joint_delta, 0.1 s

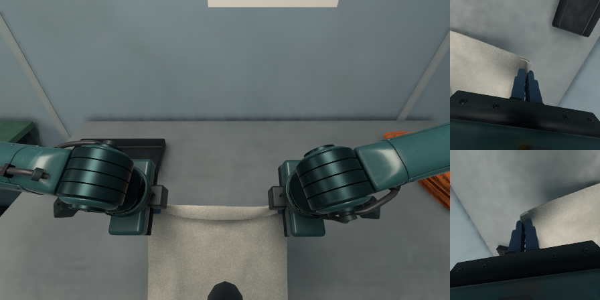R joints 105 38 -108 138 -117 81 14, 374 -115 1020, 47 0 -89, -89 0 -47, 4. L joints 96 46 -100 140 61 -86 7, 376 139 1019, 46 0 -89, 89 0 46, 4. Torso joints 446. Base. Head 0 40. Camera 115 0 1383, 77 0 -64, 0 -100 0

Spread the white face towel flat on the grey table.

R501499501504502503504496 L501501501505501498503498 B538500500
